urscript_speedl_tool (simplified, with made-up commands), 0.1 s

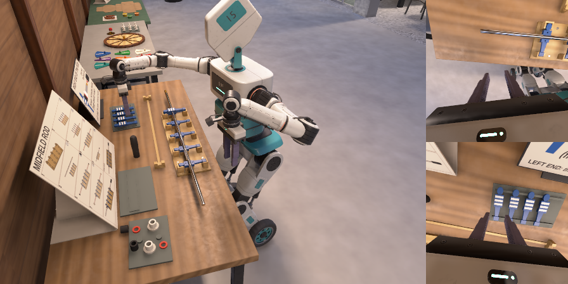R -481 890 1533, 2 100 0, -31 0 95, 44. L 56 807 1000, 0 100 0, -48 0 88, 44. Base. Camera 994, -1 59 81, 100 2 0

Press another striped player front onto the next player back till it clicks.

right: speedl(in_tool([0.067, -0.008, 0.099, 0.00, 0.00, 0.00]), a=5)
right: rq_move(167)
left: speedl(in_tool([0.000, 0.000, 0.000, 0.00, 0.00, 0.00]), a=5)
left: rq_move(167)
set_base([0.000, 0.000, 0.00])
